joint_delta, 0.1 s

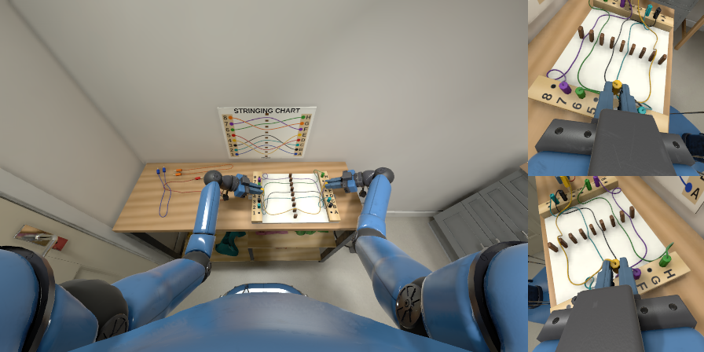R joints 31 29 64 55 -104 -96, 585 -314 896, 23 79 -57, 96 -28 0, 14. L joints -2 14 87 54 -87 -74, 554 18 897, 13 -81 -57, -99 -16 1, 14. Torso joints 679. Base. Camera 106 -1 1597, 60 -1 -80, -1 -100 0

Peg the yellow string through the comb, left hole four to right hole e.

R510531426489505450486 L517506470506494467486 B500500500
